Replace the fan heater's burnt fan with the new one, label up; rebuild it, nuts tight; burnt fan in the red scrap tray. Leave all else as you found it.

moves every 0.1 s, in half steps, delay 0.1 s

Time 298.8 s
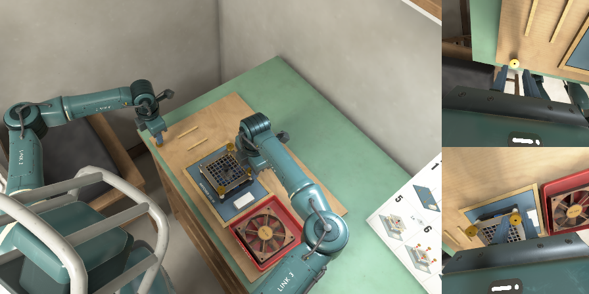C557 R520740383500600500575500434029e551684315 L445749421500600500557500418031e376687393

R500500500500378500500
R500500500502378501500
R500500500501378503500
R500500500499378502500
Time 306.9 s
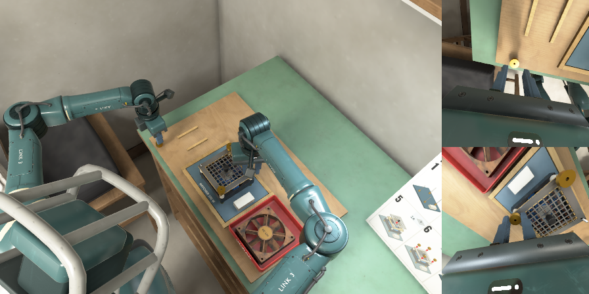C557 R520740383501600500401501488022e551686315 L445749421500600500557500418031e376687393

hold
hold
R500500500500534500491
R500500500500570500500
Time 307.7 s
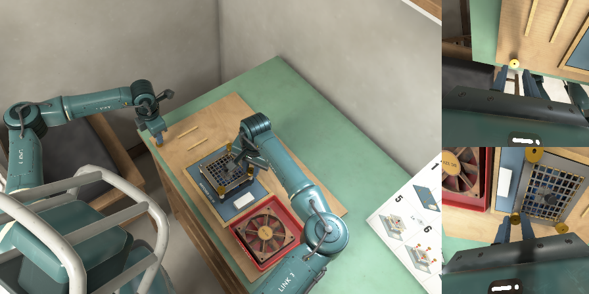C557 R520740383500600500424500565021e551684315 L445749421500600500557500418031e376687393

R500500500498614499500
R500500500498614499500
R500500500498614499500
R500500500499612497500
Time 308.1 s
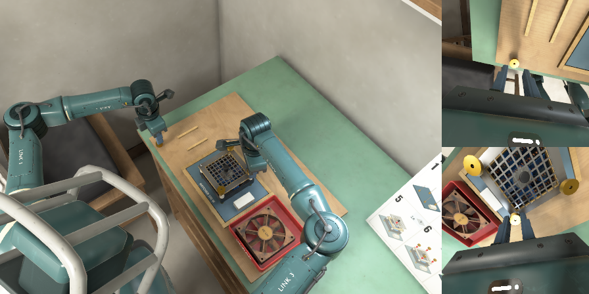C557 R520740383500600500508500600021e551684315 L445749421500600500557500418031e376687393

R500500500499612497500
R500500500498614499500
R500500500498614499500
R500500500498612499500
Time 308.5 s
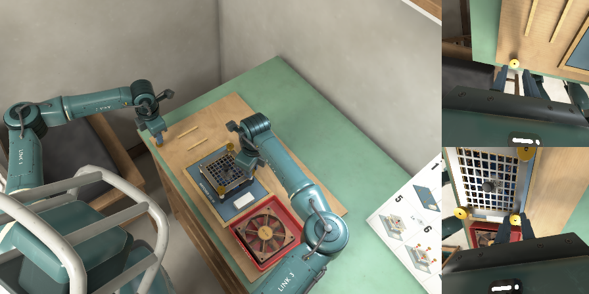C557 R520740383500600500580500561021e551684315 L445749421500600500557500418031e376687393

R500500500498612499500
R500500500500612500500
R500500500500600500500
R500500500498586499500
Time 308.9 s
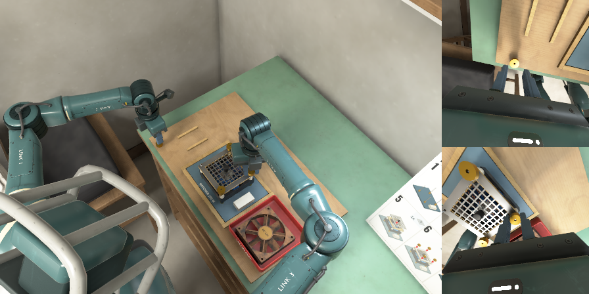C557 R520740383500600500600500496021e551684315 L445749421500600500557500418031e376687393

R500500500498572499500
R500500500500560500500
R500498500500556500500
R500498500500552500500
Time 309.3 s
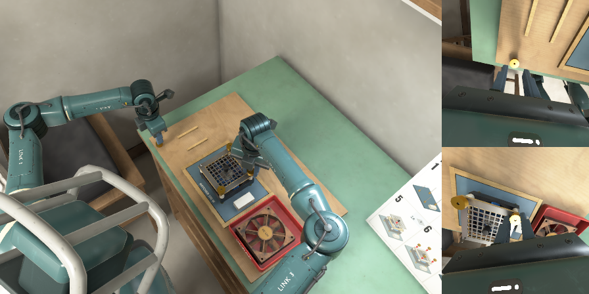C557 R520740383500600500585500447021e551684315 L445749421500600500557500418031e376687393

R500498500500540500500
R500498500500528500500
R500500500500492500500
hold
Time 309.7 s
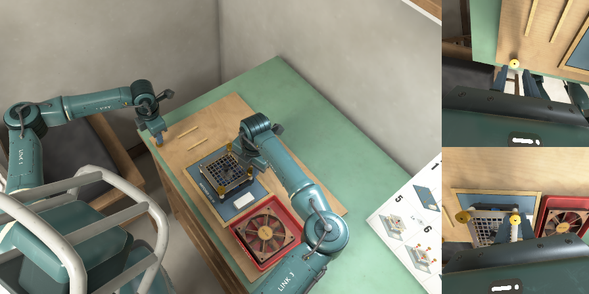C557 R520740383500600500578500438021e551684315 L445749421500600500557500418031e376687393

hold
hold
hold
R500500500500498500510 L499512502
L499524502
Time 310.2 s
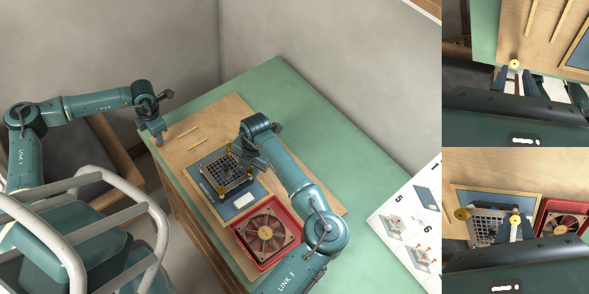C557 R520740383500600500581500441031e551684315 L445750421500600500557500418031e376687393

L501538503
L501544505
L501538503
L500524500
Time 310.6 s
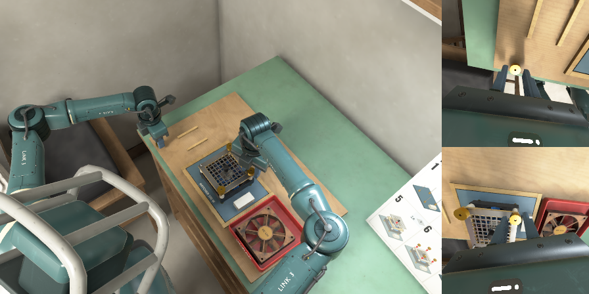C557 R520740383500600500581500441031e551684315 L445758422500600500557500418031e377691393

hold
L500502500
hold
L500500500500500500487
hold
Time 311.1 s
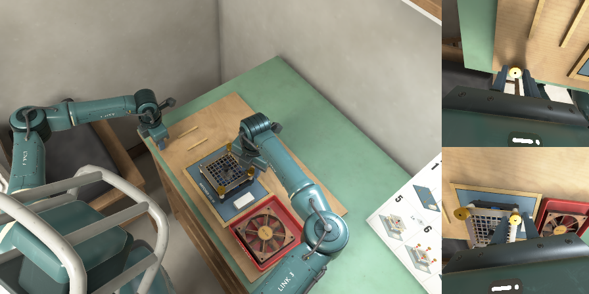C557 R520740383500600500581500441031e551684315 L445759422500600500557500418028e377691393

L500500500
hold
hold
L500500500500500500495
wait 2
R500482500 L500486500
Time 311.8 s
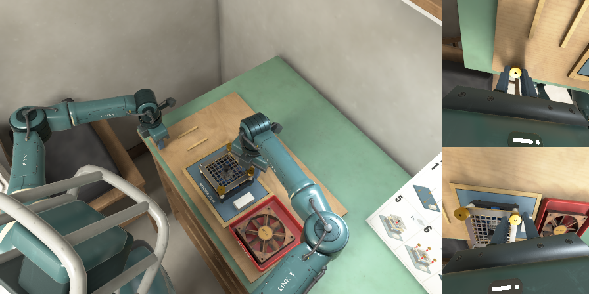C557 R520740383500600500581500441031e551684315 L445759422500600500557500418023e377691393

R498462496 L500466500
R493446480500502500500 L500436500
R490442459500506500540 L501412498500498500500
R480450428500512500540 L509400493500488500500
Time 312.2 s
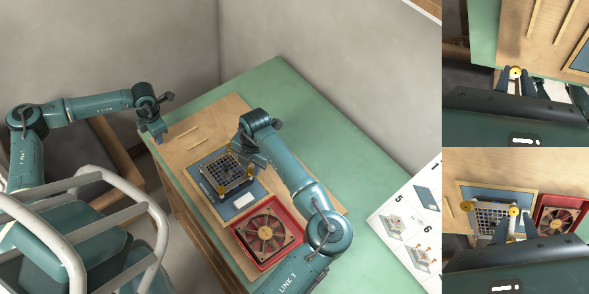C557 R518730379500600500580500440038e553679312 L445747422500600500557500418023e376687393

R472464399500516500540 L519404484499472502500
R467472384500518500540 L537430469497446501500e529464506
R466472382498520499540 L553458455498422499500
R464472381497520501540 L561482448500408500500
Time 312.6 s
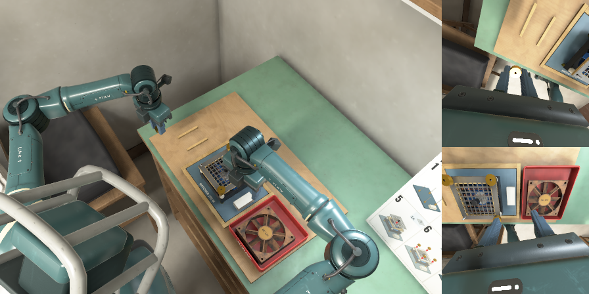C557 R512723356500600501571500430074e562675300 L452731415500600500583500445023e381680394

R464472381497518501537 L564492447500404500500
R467474384497518501500e521474450 L565496446498402499500
R469476395500518500500 L565494446498402499500
R476482420500514500500 L565494446500402500500
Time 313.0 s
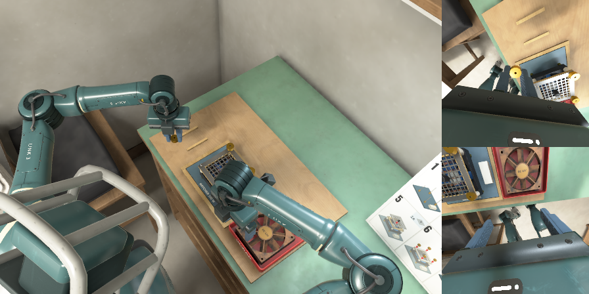C557 R504717329501600502560501420110e566670289 L468730403500600500598500522023e392678396

R485488447497508501500 L564496447500402500500
R492494474 L560496450498406499500
L554496456498416499500
L541498466498438499500
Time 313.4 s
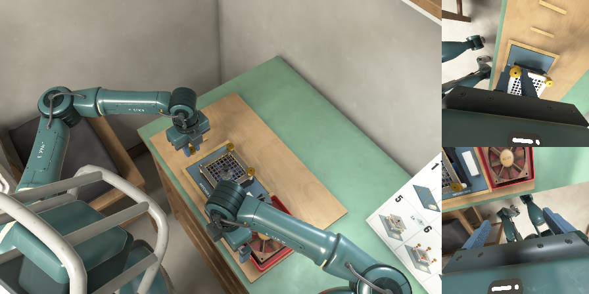C557 R502716324500600500558500418110e567668287 L479729393500600500569500572023e405676395

L524500479500462500500
L511500490500480500500
hold
hold
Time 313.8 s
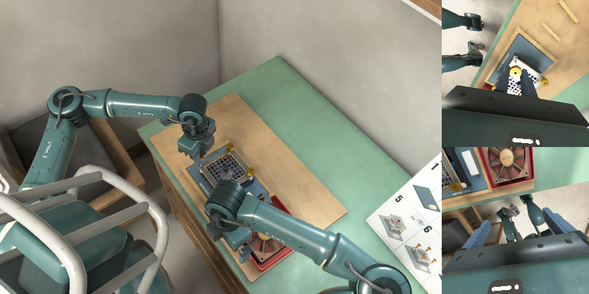C557 R502716324500600500558500419110e567668287 L483729390500600500554500584023e408675395

hold
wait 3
L500512500500496500500
L500524500501490498500
L499530502501490498500
